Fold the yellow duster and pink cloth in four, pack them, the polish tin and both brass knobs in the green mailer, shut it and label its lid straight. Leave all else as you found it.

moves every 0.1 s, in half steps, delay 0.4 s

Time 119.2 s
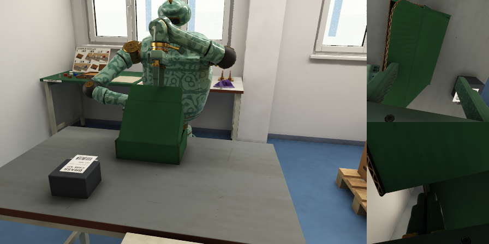C520 R444601515480507402598498480002e387584589 L478562508496597478483478404085e545537534

L503548510
L502550504
L501548497498500501485e501548502
L500548491e497550504
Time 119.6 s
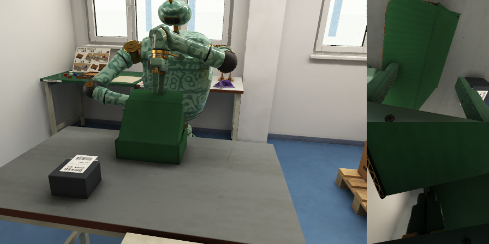C520 R444601515480506402598497479002e387584589 L478570513496597478483478404085e548541534

L499546485498498501477e496546506
L499540485
R504498503499498498500 L499536485
L498532487
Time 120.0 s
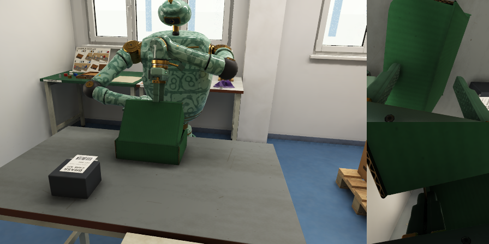C520 R444601515479507402598498479002e387585589 L478579513496597478483478404070e548550534

L501522493
hold
hold
L502512499503500501497
